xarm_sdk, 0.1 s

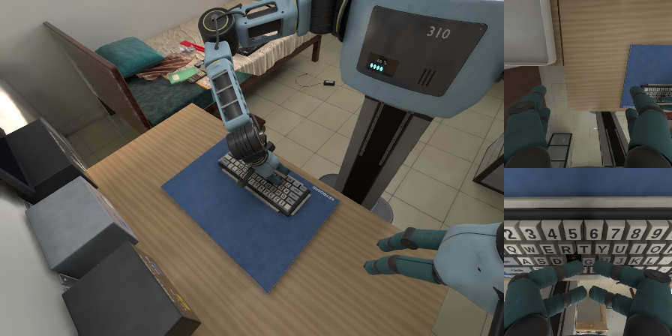R 367 -173 37, -39 0 -92, 1 -100 0, 10, tips 19 -13 109, 19 13 109, -19 9 108, -19 -9 108. L 524 212 296, 0 0 -100, 0 -100 0, 112, tips 19 66 131, 19 -66 131, -19 -66 131, -19 66 131. Base. Camera 682 110 606, -40 -47 -79, -68 73 -9
right.set_servo_cartesian([366.6, -172.8, 36.6, 179.9, 22.7, 0.2])
right.set_gripper_position(75)
right.move_thumb(18.6, -12.6, 109.3)
right.move_index(18.6, 13.4, 109.3)
right.move_middle(-18.6, 8.8, 107.8)
right.move_ring(-18.6, -9.2, 107.7)
left.set_servo_cartesian([523.6, 211.8, 296.0, 180.0, 0.2, 0.0])
left.set_gripper_position(850)
left.move_thumb(18.6, 66.1, 131.0)
left.move_index(18.6, -66.1, 131.0)
left.move_middle(-18.6, -66.1, 131.0)
left.move_ring(-18.6, 66.1, 131.0)
base.move(0.0, 0.0, 0.0)

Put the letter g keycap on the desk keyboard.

right.set_servo_cartesian([366.7, -173.8, 38.1, 179.9, 22.8, 0.2])
right.set_gripper_position(82)
right.move_thumb(18.6, -12.9, 109.3)
right.move_index(18.6, 14.5, 109.7)
right.move_middle(-18.6, 10.4, 107.8)
right.move_ring(-18.6, -10.7, 107.8)
left.set_servo_cartesian([523.5, 211.6, 296.1, 180.0, 0.2, 0.0])
base.move(0.0, -0.1, 0.0)
